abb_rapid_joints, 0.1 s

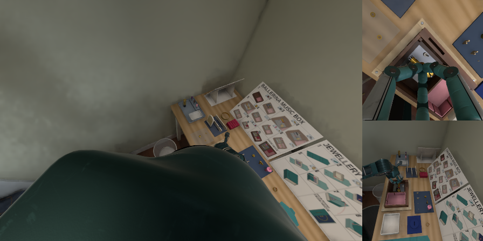R joints 37 -9 122 45 -102 83, 363 -105 874, 30 -12 -95, -39 -92 0, 1, tips 0 -9 151, 7 4 151, -8 5 151. Torso joints 730. Base. Camera 88 30 1607, 43 22 -88, 45 -89 0
MoveAbsJ [37.3,-9.2,122.1,44.7,-102.1,82.6], vmax, fine, tool0;
g_MoveTo 1.3;
Set_thumb [0.0,-9.0,150.8];
Set_index [7.1,4.1,150.9];
Set_middle [-8.4,4.8,150.7];
Set_torso [730.3];
Set_base [0.0,0.0,0.0];

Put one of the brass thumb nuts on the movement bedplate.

MoveAbsJ [32.7,-4.9,118.8,43.4,-109.9,94.2], vmax, fine, tool0;
g_MoveTo 0.0;
Set_thumb [0.0,2.1,144.7];
Set_index [-8.8,-4.9,139.9];
Set_middle [6.5,-4.1,140.8];
